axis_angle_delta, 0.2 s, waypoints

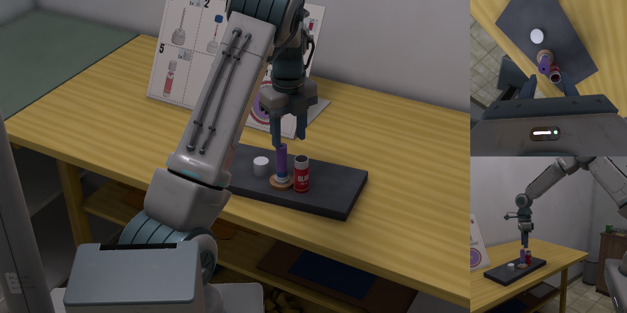R 570 -191 150, 0 0 -100, 50 -86 0, 49. Base. Camera -708 -140 993, 82 4 -57, 1 -100 -5

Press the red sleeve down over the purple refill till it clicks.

position: -1.0 -2.0 -0.9; rotation: 0.58 0.62 0.53 0.1
base: 0.0 0.0 0.0
